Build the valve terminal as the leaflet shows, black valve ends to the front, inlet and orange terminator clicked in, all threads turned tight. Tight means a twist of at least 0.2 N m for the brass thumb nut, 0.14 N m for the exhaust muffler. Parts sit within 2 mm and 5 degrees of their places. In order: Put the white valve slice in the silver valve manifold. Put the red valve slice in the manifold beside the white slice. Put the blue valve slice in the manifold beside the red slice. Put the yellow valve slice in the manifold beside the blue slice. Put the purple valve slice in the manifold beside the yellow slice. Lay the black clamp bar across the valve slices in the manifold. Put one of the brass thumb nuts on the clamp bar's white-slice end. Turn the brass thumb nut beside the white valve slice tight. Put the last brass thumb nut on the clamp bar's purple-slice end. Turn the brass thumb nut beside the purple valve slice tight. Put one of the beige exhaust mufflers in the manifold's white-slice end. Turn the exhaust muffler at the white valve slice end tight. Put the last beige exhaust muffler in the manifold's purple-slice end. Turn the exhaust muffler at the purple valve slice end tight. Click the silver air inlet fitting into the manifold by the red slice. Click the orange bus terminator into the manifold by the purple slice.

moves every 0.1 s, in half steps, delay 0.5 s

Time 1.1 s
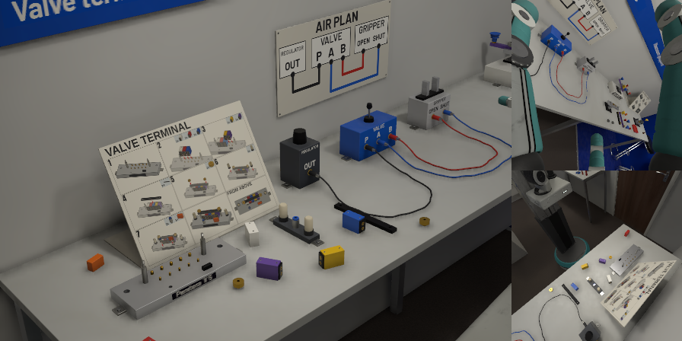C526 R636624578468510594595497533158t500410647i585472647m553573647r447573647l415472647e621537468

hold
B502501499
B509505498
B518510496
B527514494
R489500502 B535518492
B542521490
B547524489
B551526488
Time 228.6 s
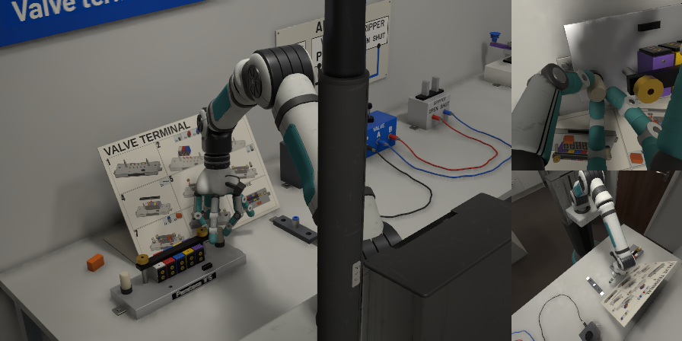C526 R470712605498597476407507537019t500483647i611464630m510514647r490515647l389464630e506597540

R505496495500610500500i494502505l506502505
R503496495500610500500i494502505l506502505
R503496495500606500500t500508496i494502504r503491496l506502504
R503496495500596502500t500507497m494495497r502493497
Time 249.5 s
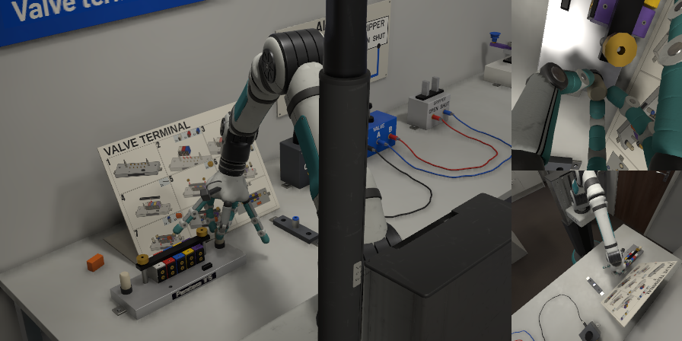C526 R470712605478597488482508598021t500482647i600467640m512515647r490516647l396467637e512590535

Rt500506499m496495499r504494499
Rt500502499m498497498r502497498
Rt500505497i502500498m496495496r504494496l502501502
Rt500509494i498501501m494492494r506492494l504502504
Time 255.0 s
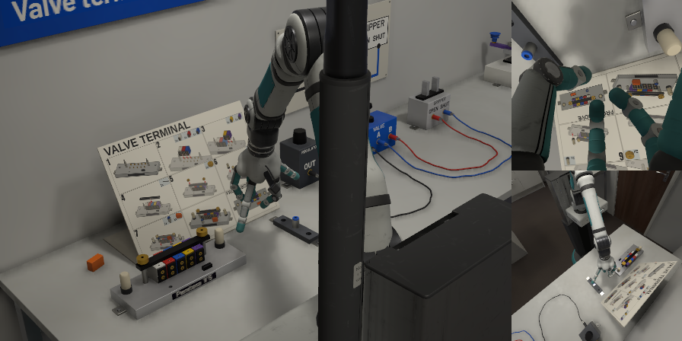C526 R494698616491596527415478549029t500477646i613463629m513518647r487519647l387463629e521577521

R515528506
R508516502
hold
R501500496500500498500
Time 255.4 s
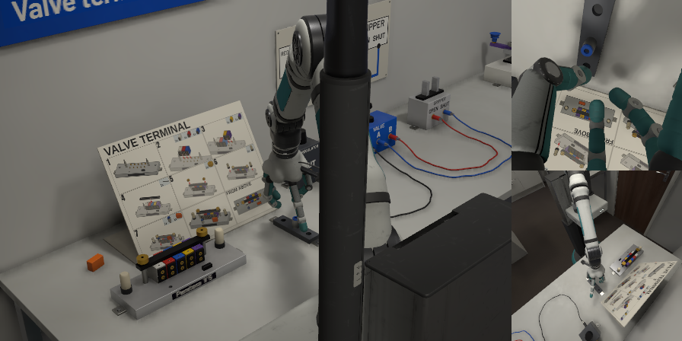C526 R512705625501597526400502496029t500477646i613463629m513518647r487519647l387463629e524582529

hold
R500498498
hold
R500506498
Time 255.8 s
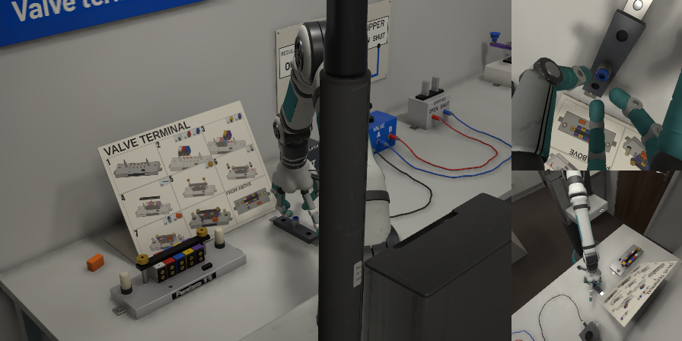C526 R516712627504596527401508487029t500477646i613463629m513518647r487519647l387463629e525585534

R500516500
R498528500
R498534500t500501500m499499500r501499500
R500530500t500505500m497496500r503496500
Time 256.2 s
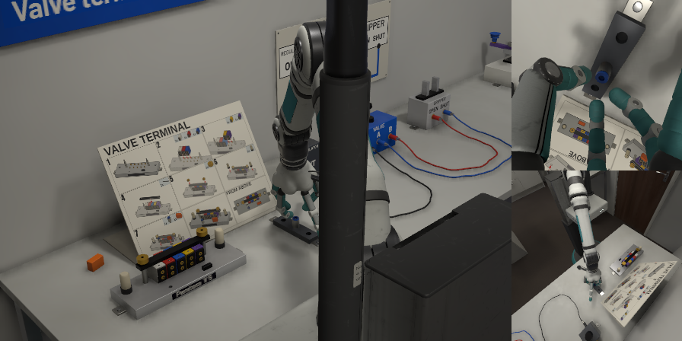C526 R516712627505596527401508487029t500477646i613463629m513518647r487519647l387463629e525585534

R500518500
R500508498t500505500m497496500r503496500
Rt500505500m497496500r503496500
Rt500505500m497496500r503496500
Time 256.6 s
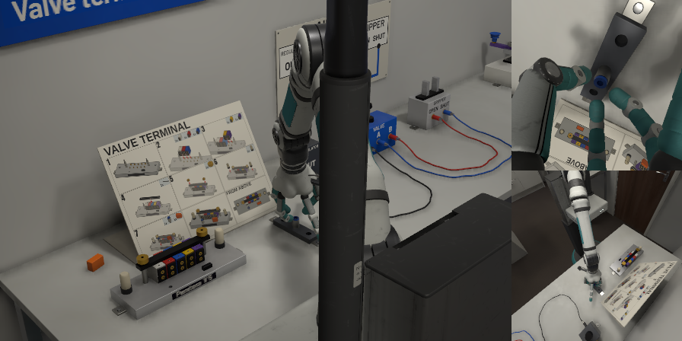C526 R516716627505596527401508487029t500477646i613463629m513518647r487519647l387463629e524587536

Rt500501500m497495500r503496500
Rt500499499m500499499
Rt500509495i498501502m495493495r504494496l501501501
Rt500518490i495502505m491488491r508489492l504501504
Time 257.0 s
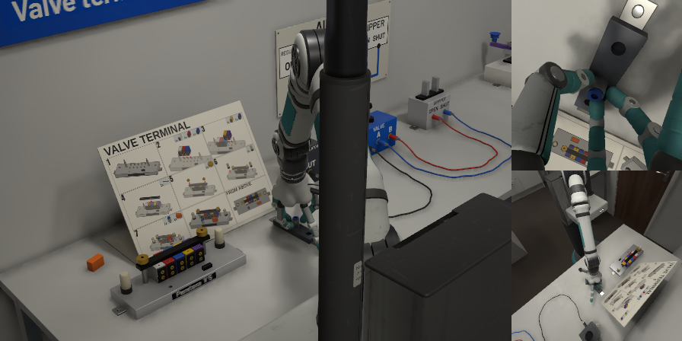C526 R516721628505596527401508487020t500482646i613463629m511514647r489515647l387463629e524590538

Rt500523486i494502505m488484488r511485488l506502505
R502496499t500516491i494502505m491488492r508489492l506502505
R502490499t500514492i494502505m492488492r507489492l506502505
R500482498i494502505l506502505
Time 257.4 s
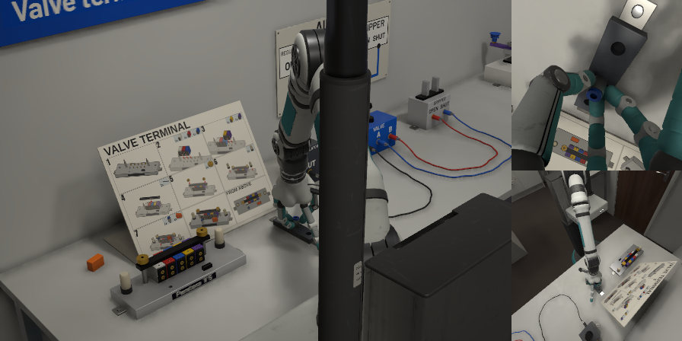C526 R516721628505596527401508487015t500483647i613463629m509512648r491512648l387463629e524590538

R495462495i494502504l506502505
R487444486500496500500i494502504l506502504
R462436463501486502500i493502504
R434440437503476505500i493502504
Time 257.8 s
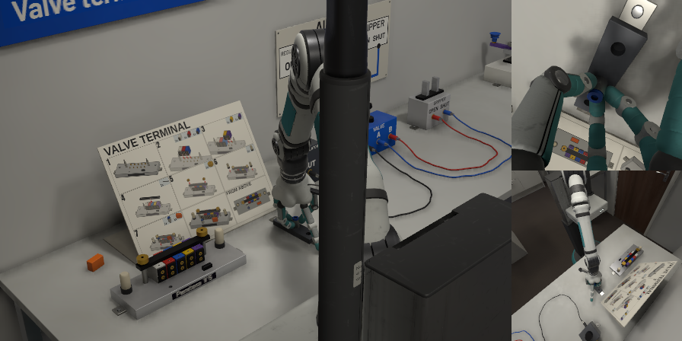C526 R516721628505596527401508487012t500486646i607466634m508512647r492512647l393465634e524590538

R415452422505470505500i493502504l504501502
R408466416507466506500t500516490i494502503m491486490r508488491l505502503
R407478414505464505500t500518489m490485489r509486490l505502503
R405484413501464502500t500520487i497501501m489483488r510485489l505502502
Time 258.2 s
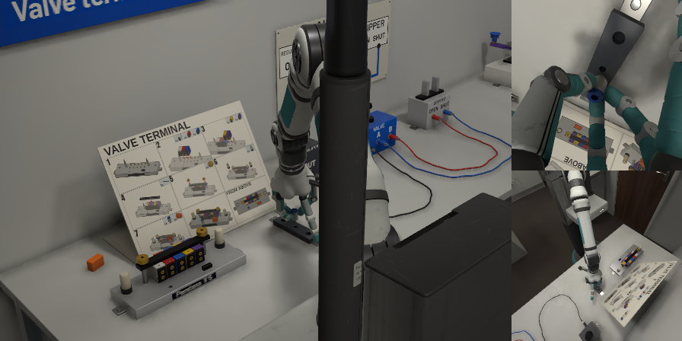C526 R514712626504596528402508485013t500486646i599468640m508512647r492512646l400468640e524583530

R405490413500464500500
R402496415498464500500l503501501
R402502415497464497500l502501501
R405506413495464495500
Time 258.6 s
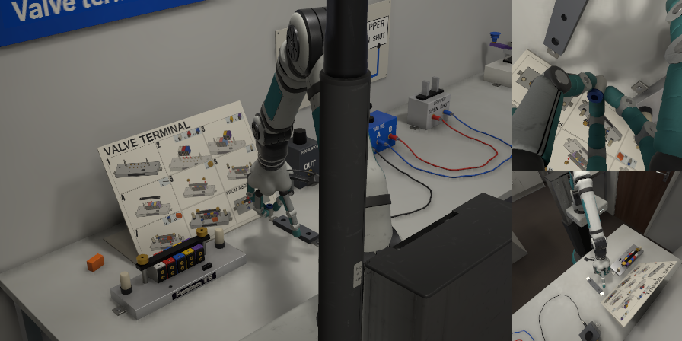C526 R497703611495595531406506466013t500486646i593470644m508512647r492512646l404469642e521575519

R404510415495466495500
R407516418497466495500
R421524428497472497500
R436530442498478500500
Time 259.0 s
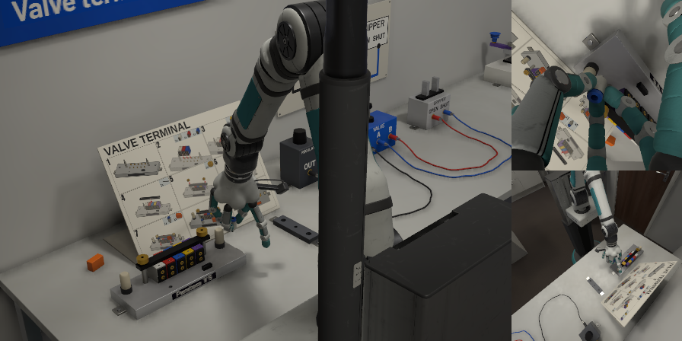C526 R476701593486594530419507442012t500486646i589471645m508512646r492511646l409471644e517571508

R460536463500486502500
R482536481500494502500
R498528493
R500516498t500515492i499500501m492487492r508489493l501500500
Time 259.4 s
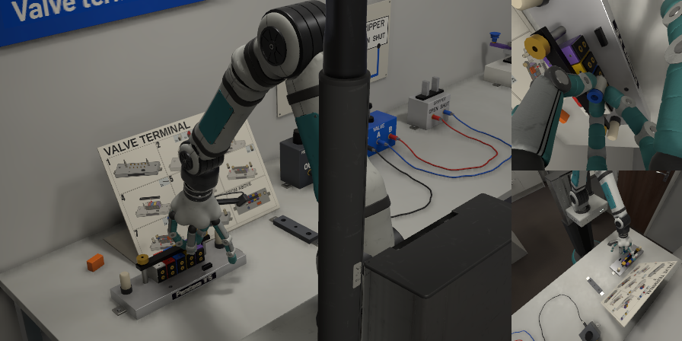C526 R455703574484596524437509423012t500486646i589471645m508512646r492511646l411471645e510571504

Rt500514492m493488492r507489493
hold
hold
R504504501495498497500t500516490m491486491r509488491
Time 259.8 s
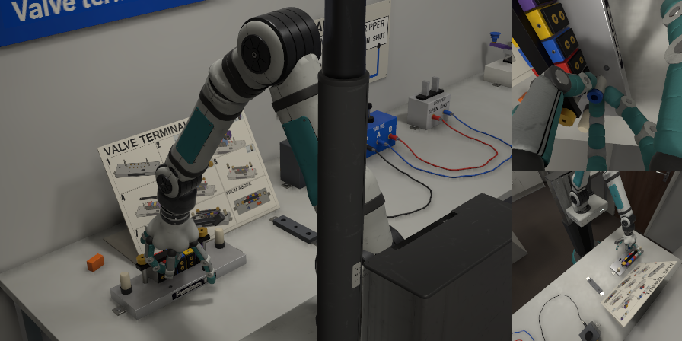C526 R445711565482596521446509416012t500486646i589471645m508512646r492511646l411471645e503573505

R503512503489498495500t500517490r509487491
R503512505m491486490
R504508501
R502502499500500500500
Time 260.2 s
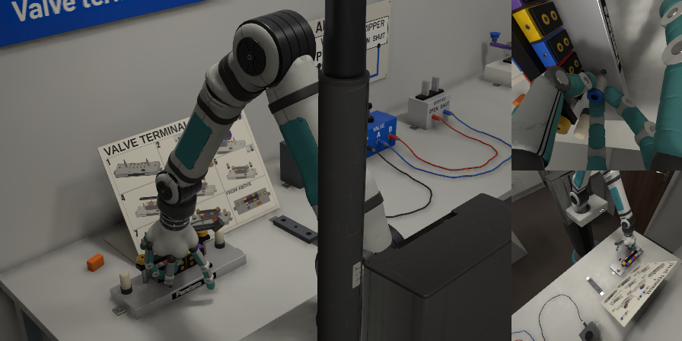C526 R444713565482596521446508416013t500486646i589471645m509512647r492512646l412472645e502574506

R502502499
R502504500
hold
R502500500
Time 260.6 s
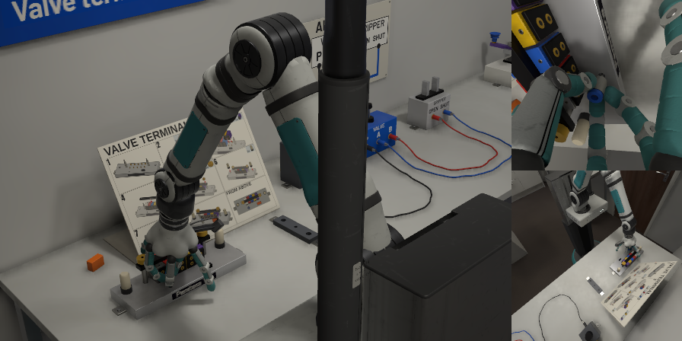C526 R444715566484597516447505415012t500486646i589471646m508512647r492512646l412472645e500576509

hold
hold
R502504499
R502512499
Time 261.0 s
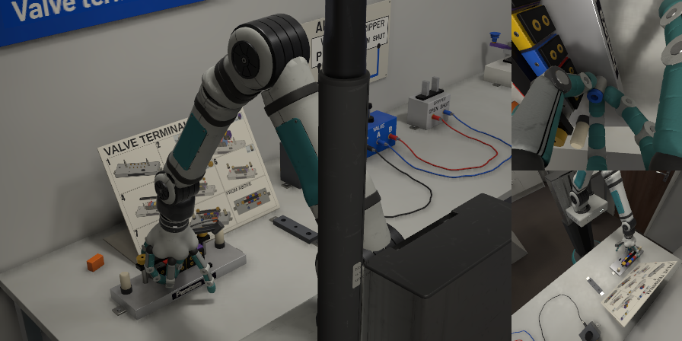C526 R444717566484597516447505415012t500486646i589471646m508512647r492512646l412472645e500577509

R504512501
R504512501t500518489m491485490r510486490
R502516500t500520487m490483488r511484488
R502520499t500522485m489482487r512483487l499499500
R504522499t500524484m487481486r513483486
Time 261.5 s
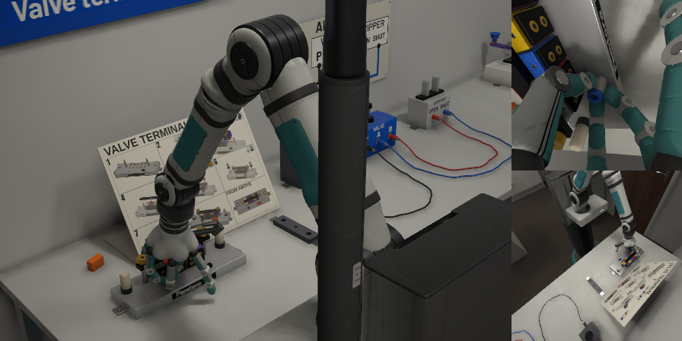C526 R444718566484597516447505415012t500486646i589471646m508512646r492511646l412472645e499577510

R504522499
hold
R502520500
R502514500
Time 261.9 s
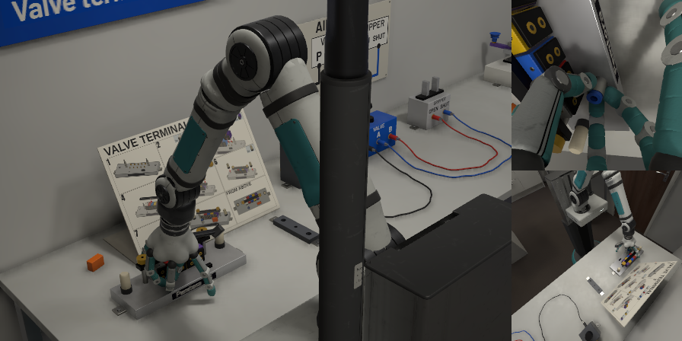C526 R444718566484597517447506415012t500486646i589471646m508511646r492511646l412472645e499578510

R502508499
R502502499
R502498500
R502496500
R502494499
Rt500521486m488483487r511484488l501501500
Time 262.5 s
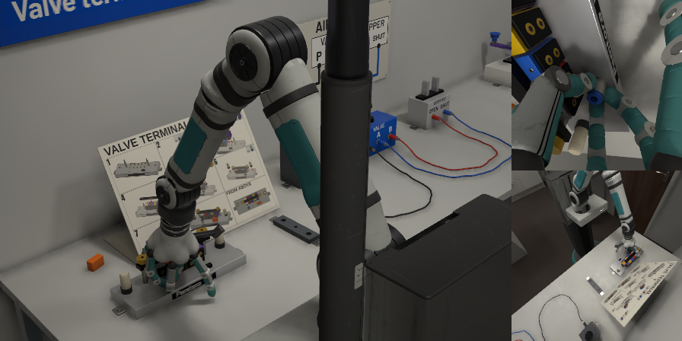C526 R444719566484597517447506415012t500487646i589471646m508512646r492511646l411471645e499578510

Rt500518489m489485490r509486491
Rt500520487m488484488r510485489
Rt500523485m487482486r512483487
R502496500t500524484m486481485r513482486
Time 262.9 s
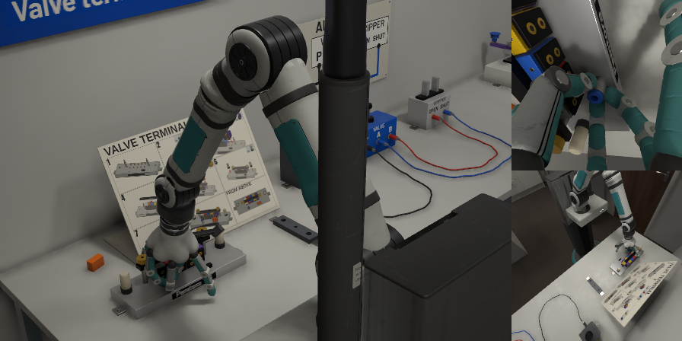C526 R444718566484597516447505415012t500486646i589471646m508512646r492512646l411471645e499578510

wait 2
R502498500t500513493m493490494r507490494
R502500499t500499500m500499500r500499500
Rm500501500r500501500
Rm500501500r500501500
Rt500500499m500501499r500501499
Rt500500499i502499499m501501499r499501499l498499499
Rt500496499i503499499m503504499r497503499l497499499
Rm503504500r497503500
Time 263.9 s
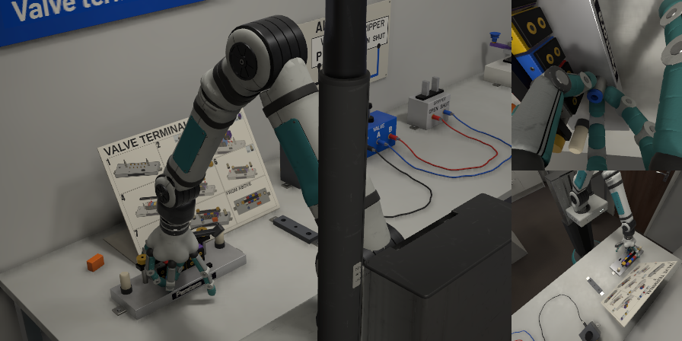C526 R444718565484597516447505415015t500484647i589471646m509513647r491513647l412472645e499577510

Rm502503500r498502500
R502492500t500499501i510497494r499501501l489496494
R502484500i515495490l485495491
R499466496i515495490l485495490
R492446490500504500500t500497500i512496490m502501500r499502500l489496491
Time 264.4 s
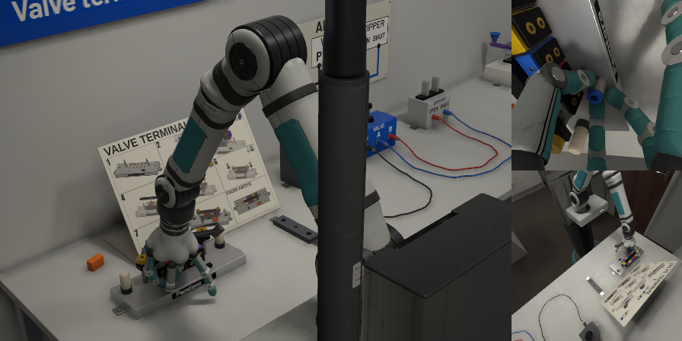C526 R444718565484597516447505415020t500482646i591470645m510515646r490514646l410471644e499577510

R478422482497520503500t500494500i508498493m504504500r497505500l492497493
R462408478494538509500t500491500m505507500r495508500
R452414486490560516500t500489500m506509500r493509500
R449432497486580521500t500490500i502499498m506508500r494508500l498500499
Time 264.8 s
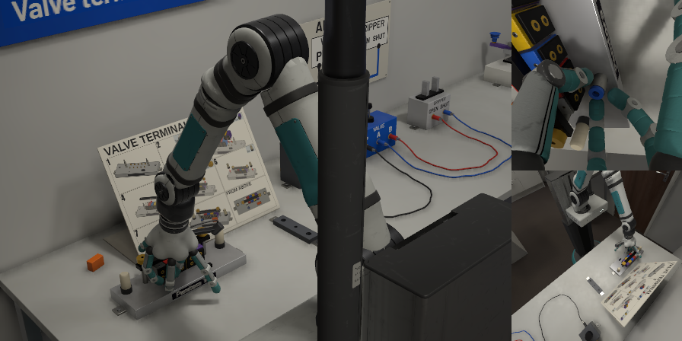C526 R444716565484597516447505415024t500480647i602467638m512517646r488516647l398467638e500577509

R453448506484588523500l499500499
R456462509484588523500
R459472514483586525500
R461478517483586525500r499501500l497499497
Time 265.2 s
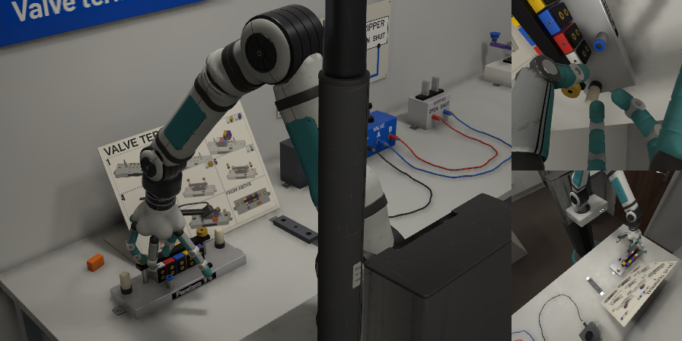C526 R438699562483597517430500428037t500473647i611464630m515521646r485521646l389464630e505571501

R462484519481588524500l496499496
R464490520479588524500
R465494522479586524500
R465498524478586523500
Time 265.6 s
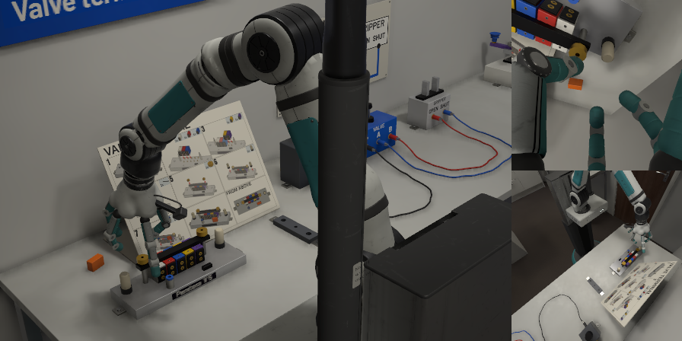C526 R427689563479596519403481487053t500465647i612463629m520528646r480528646l390464632e505570498

R466502526476588523500
R468508529476588521500
R467512531475586518500
R467518533475586518500
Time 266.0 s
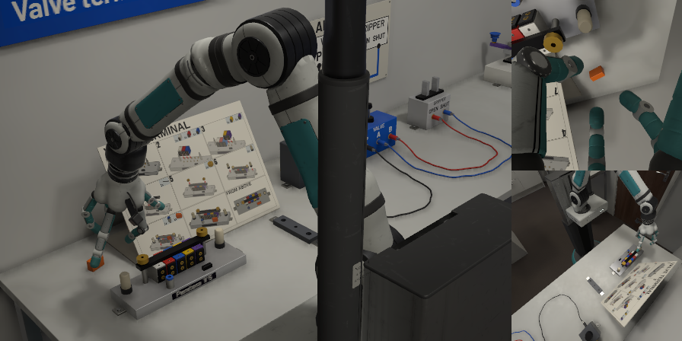C526 R418686568475595521421468552054t500465647i612463629m521528646r479528647l390464632e502572500

R470526538473586518500
R471534540473586516500
R473548547474586514500
R476562552476582514500
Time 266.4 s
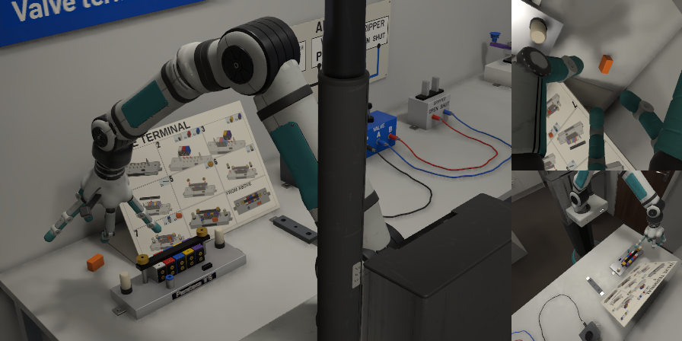C526 R409687574474594521477473593054t500465647i613463629m521528646r479528647l390465632e496577505

R485572552481564512500
R494570546488542507500
R500556533495522505500
R503538519
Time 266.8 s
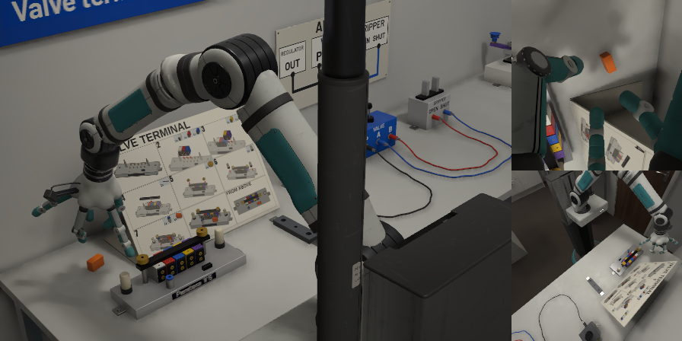C526 R401696584476596517549497587054t500465647i613463629m521528646r479528647l390465632e486588515

R505524512
R506516508
R505508505
hold
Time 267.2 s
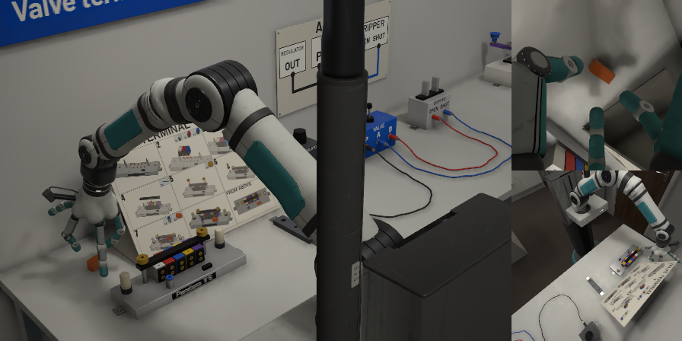C526 R399710593477596515576508565054t500465647i613463629m521528646r479528647l390465632e480598523

hold
hold
R502504499500502502500
R502514499
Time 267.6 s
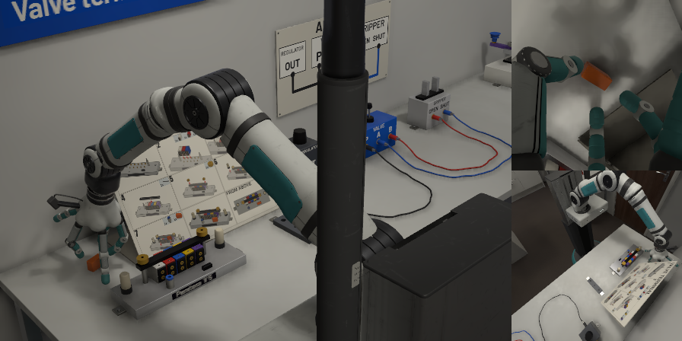C526 R399715595476596515577509564054t500465647i613463629m521528646r479528647l390465632e479603526

R503526497502502500500
R503532497502504500500t500502500m499500500r501499500l497499497
R503528497t500505500m497497500r503496500
R504518501t500508500m495494500r505493500
Rt500510500m494492500r506491500
Rt500510500m494491500r507491500
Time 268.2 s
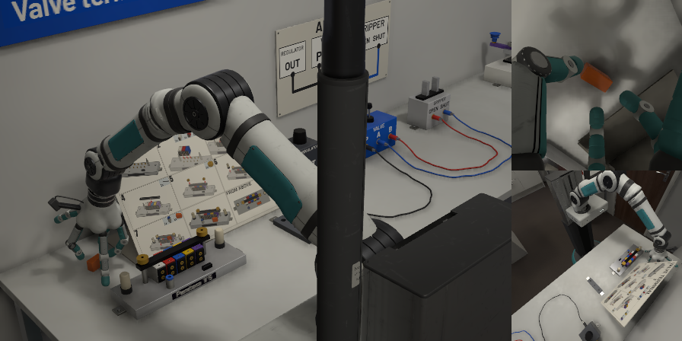C526 R399718595476596516577509563054t500465647i613463629m521528646r479528647l390465632e478604526

R502500499t500503499i500500501m499498499r502498499l498499498
R502500499t500507496i497501503m497495497r503496497l501500500
Rt500512493i494502505m494491494r504494495l503501503
Rt500513493i492503507m493489494r505493495l506502505
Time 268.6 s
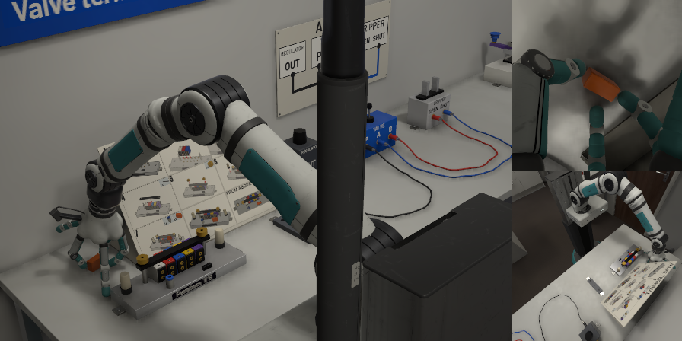C526 R399723595476596517578509562047t500469647i613463629m518526646r482525647l390464631e477606527

Rt500513494i494502505m492487494r505493497l507503506
Ri496501503m493485493r503496498l508503506
R502498500t500511495l506502505
R502494500i499500501m493484493l506502505
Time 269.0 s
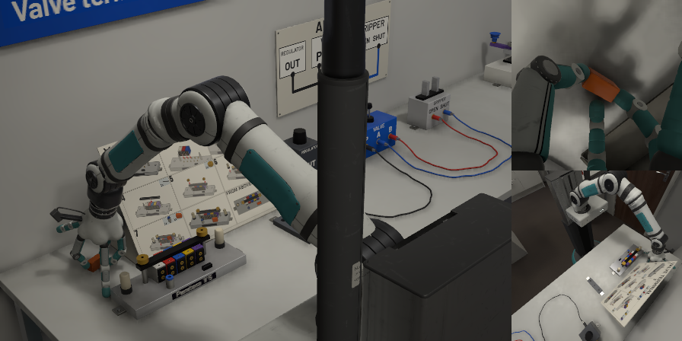C526 R399723595476596517578509562035t500475647i613463629m516523647r487519646l389464631e477607527

R502486500
R502470492t500509496m495485494r500501500l507502505
R505450481t500506497i499500500m496487495r499503501
R513426466503502503500m497487495l503501502
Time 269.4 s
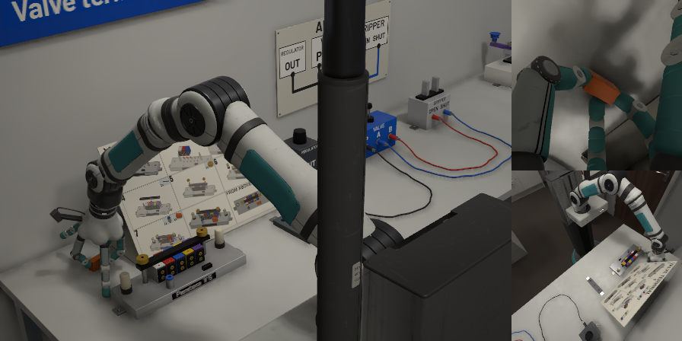C526 R399723595476596516578509562027t500478645i602467639m514524646r492511641l392465633e477607527

R529412452503504503500t500503499i498501501m498490497r496504503l504502502
R553412446505508503500i496502503m498491497l504502503
R577422443505510505500t500505498i495502503m497491496r498502501l504502502
R596440448505512505500t500507497i496501502m495491496r501499500l504501502
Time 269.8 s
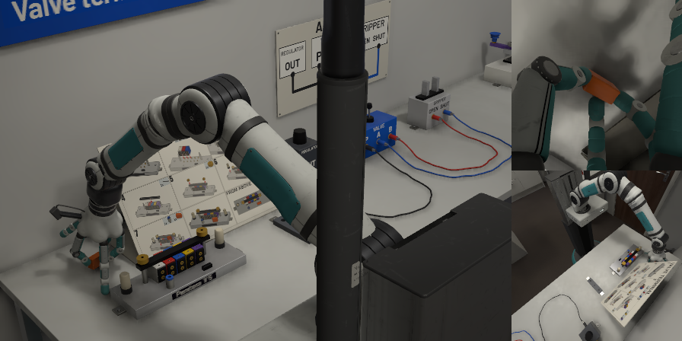C526 R399721594476596516578509562027t500477645i600467640m514524646r492511641l398466638e478605526

R608458456503514503500t500509496i499500500m494490495r502498499l502500501
R617476464498514500500t500511495i499500501m494489495r503497498l503501501
R620490473495514497500t500512495i497501501m493487494r503497498l503501501
R622508482493514494500t500512494i498501501m493486493r503496498
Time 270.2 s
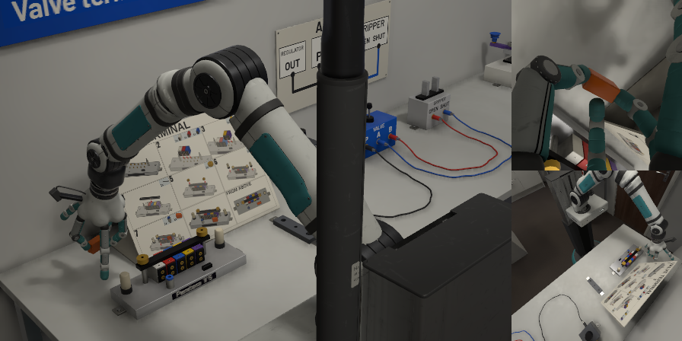C526 R405704585474594520580509560031t500475646i598468641m516522647r489515644l403468641e486588516

R620522492491514494500i500501500m493485493l503501501
R609534503493514494500t500512494i498501501m493484492
R593542516495512497500m493483492
R572550525i498500501
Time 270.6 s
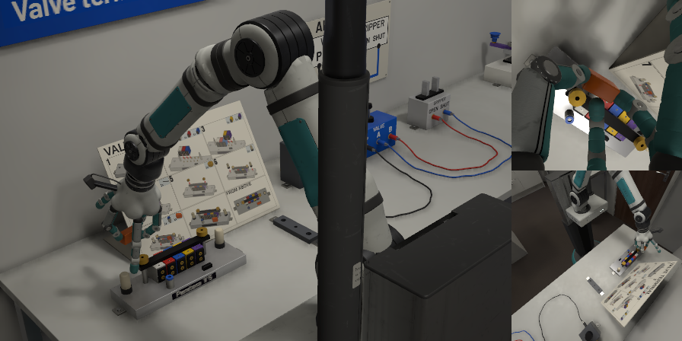C526 R428694575473593525585510552029t500476646i595469643m515523646r490514643l406469643e503573504

R550552529499504498500t500508497i498500500m495486495r499502501
R530546526t500505498m497488496r498504502l501500501
R516536519t500504498m498489496r497504502
R506524508502500500500t500505498
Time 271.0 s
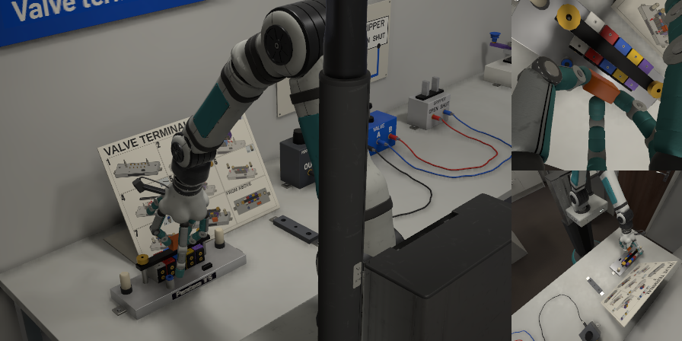C526 R453698573479595523590510542026t500477646i593470644m515523646r492511642l410471645e513569500

R504514501m496491496
hold
R502500499
hold
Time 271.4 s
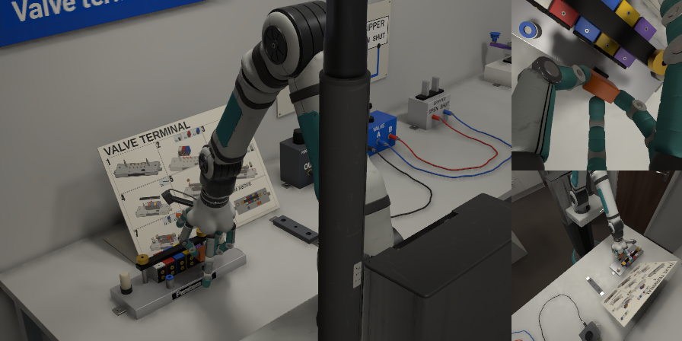C526 R464709579481596522592509539028t500476646i589471645m515523647r492512642l411471645e512572508

hold
R500502502497502497500t500510496i501500500m494489495r501498499l499500499
R497504503493502494500t500511495r502497499
R497508503t500511495m493488494
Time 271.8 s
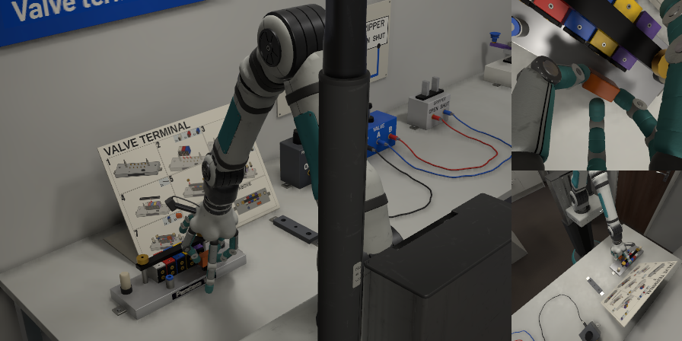C526 R465713580481595523592509539031t500475647i589471645m516522647r490515644l411471646e511574511

R502508500i499500500m494487494
R502508499r501499499
R502510499
R502510499
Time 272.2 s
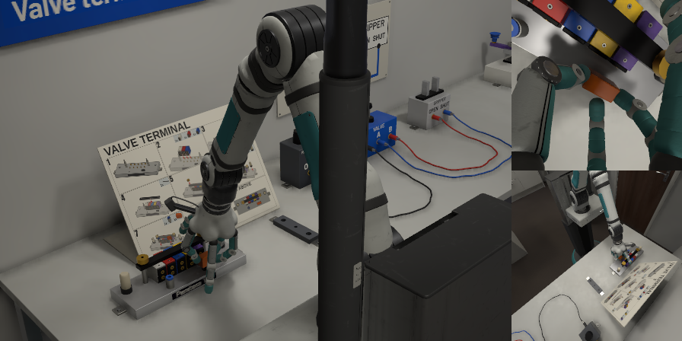C526 R464714580483596520592508538029t500476647i590471645m515523647r490514643l411471645e510575513

R502510499
R502510499t500511495m494485493r501499500
R502514499t500514493m492484492r502497498
R502516499t500516492m491482491r503496497
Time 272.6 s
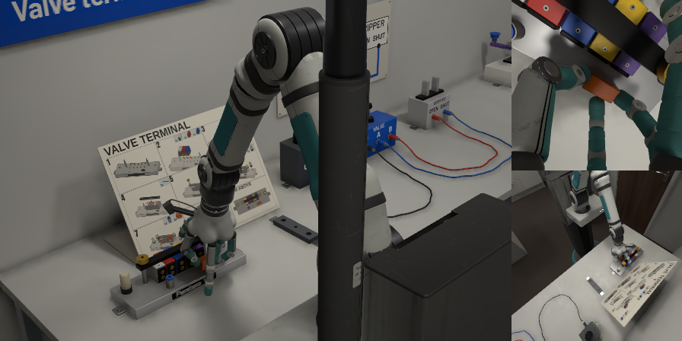C526 R464716580483597520592508538027t500476646i589471645m515523647r492512642l411471645e508576514

R505518497t500518490m490480489r504495496
R505520497499500498500t500520489m488478488r505493495
Rt500524486m487480489r506492495
hold
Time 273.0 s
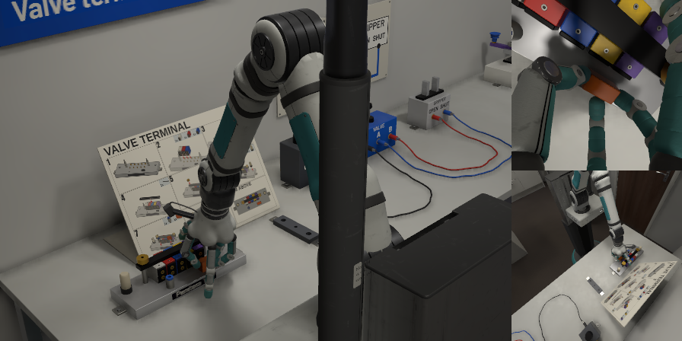C526 R464717580483596521592508538027t500477646i589471645m515522646r492511642l411471645e508576515

hold
R504512499
R504506499
R504500499
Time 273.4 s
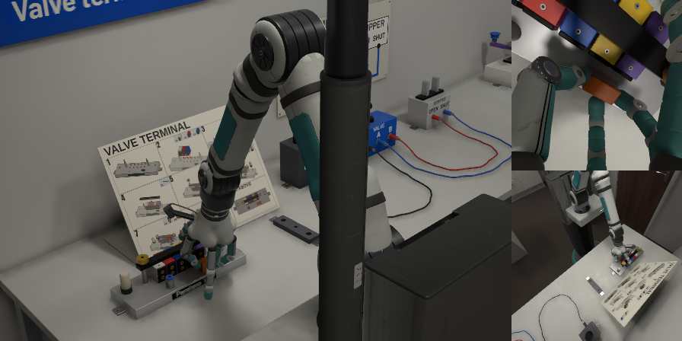C526 R464718580483596521592508538025t500477646i590471644m515522646r493510641l411471645e508576515

R504496499
R504494499m487479488
R504494499
hold
hold
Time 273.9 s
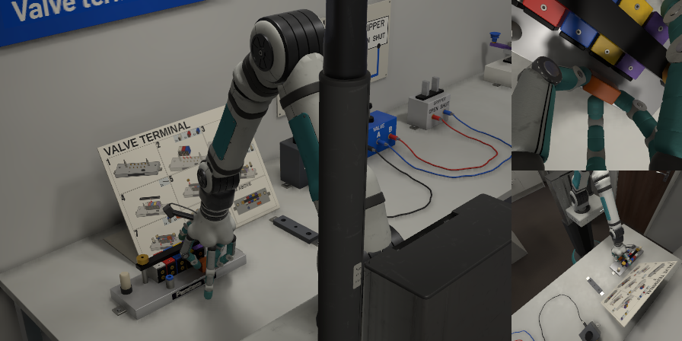C526 R464717580484596521592507538025t500478645i589471644m515523646r492508641l411471645e508576515

Rm487478487r507496495
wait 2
R504496499t500512494m493488495r504498498
R504498499t500499500m500499500r500499500
Rm500501500r500501500
Rm500501500r499501500
Rt500500499m500501499r499502500
Ri502500499m501501500r498503501l498500499
Rt500496500i504499498m503504500r495507502l496499498
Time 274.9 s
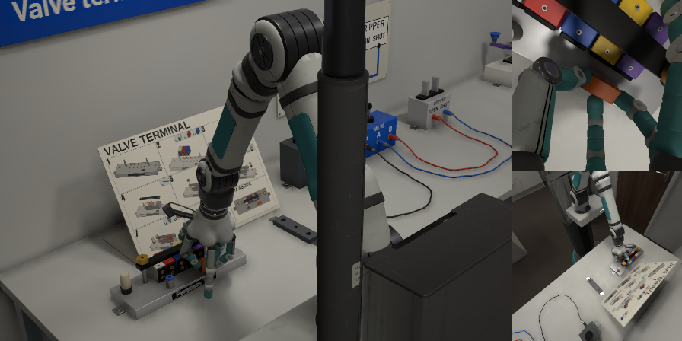C526 R464717580484597520592507538024t500478646i589471644m515523646r492508641l411471645e508576515

Rt500493500i514496493m504504500r492512504l488496494
Ri514495492m503502500r492513504l487495492
Rt500497500i516495489r494510503l485495490
R502494500i510497492m500498500r497507502l488496491
R502486499i508498493m499498500r498504501l491497493
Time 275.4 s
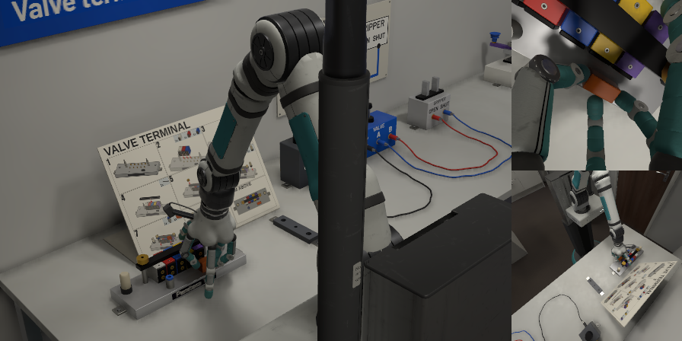C526 R464717580484597520592507538029t500474646i590471644m516525647r491509641l410471645e508576515

R502466499l495498495
R504444499t500498501i503499498m501500500r498503501
R517416496502502500500t500495500m503504500r497505500l499500499
R536396495504502499500t500492500m505507500r495507500l496499496
